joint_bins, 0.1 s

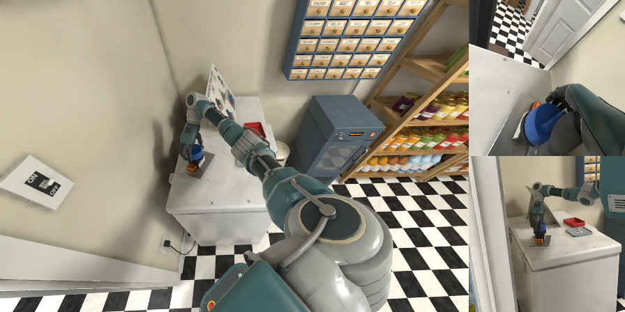R joints 58 25 -30 45 74 -108 -106, 599 -223 101, 0 -1 -100, -42 91 0, 83, tips 13 -2 124, 21 96 125, 3 96 125, -13 94 122, -28 93 108. Torso joints 784. Base. Head -40 50. Camera 114 -53 651, 49 -41 -77, -64 -77 0

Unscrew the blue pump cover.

128 128 128 128 128 128 128 231 128 128 128 128 128 128 129 128 128 128 128 128 128 128 128 128 128 128 128 128 128
